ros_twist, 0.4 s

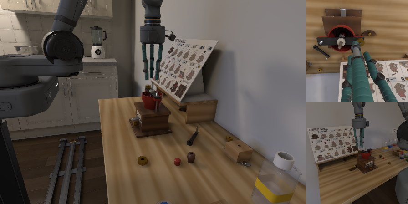R 536 64 220, 2 0 -100, -69 72 -2, 34. Base. Camera 303 -634 381, 31 88 -36, 95 -31 4

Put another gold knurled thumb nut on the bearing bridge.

twist: {linear: {x: 0.171, y: -0.168, z: 0.029}, angular: {x: -0.04, y: -0.22, z: 0.52}}
gripper: {position: 0.000}
cmd_vel: {linear: {x: 0.000, y: 0.000}, angular: {z: 0.000}}
